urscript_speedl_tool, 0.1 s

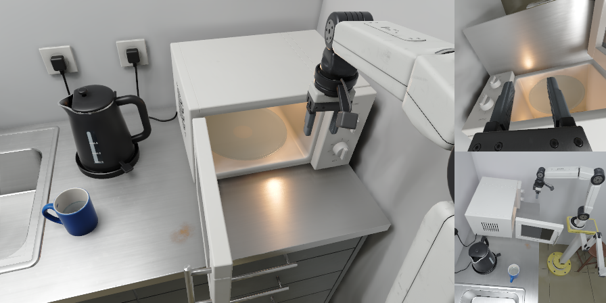R 187 405 483, 1 100 0, -99 1 -12, 40. Camera 724, 2 70 71, 100 -2 0

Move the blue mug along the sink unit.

speedl(in_tool([-0.022, 0.261, 0.000, -0.06, 0.03, -0.25]), a=5)
rq_move(105)
